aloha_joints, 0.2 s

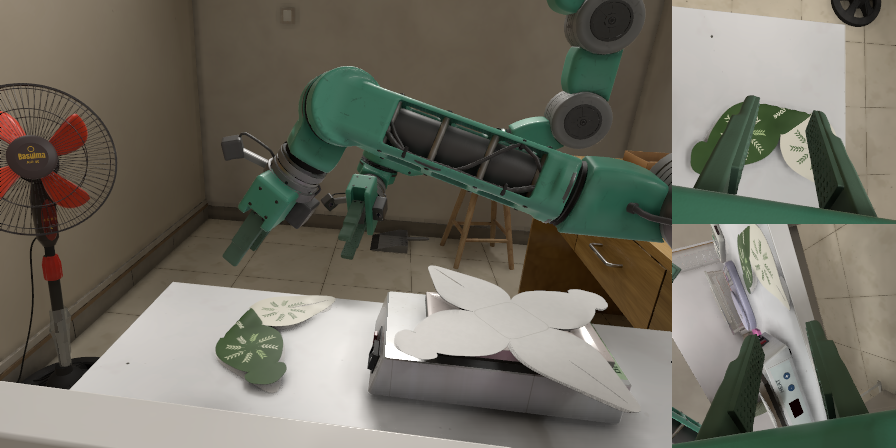R joints 5 -51 40 88 94 -94 -161, 287 -43 802, 19 88 -43, -8 -42 -90, 38. L joints -10 -45 40 110 156 85 -26, 410 161 876, 55 -11 -83, -20 -98 0, 42. Torso joints 311. Base. Camera 216 731 1153, 11 -93 -36, -99 -13 3
[-0.172, -0.783, 0.697, 1.923, 2.729, 1.480, -0.459, 0.40, 0.085, -0.883, 0.704, 1.531, 1.644, -1.636, -2.811, 0.36, 0.311, 0.000, 0.000, 0.000]

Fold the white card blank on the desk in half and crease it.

done
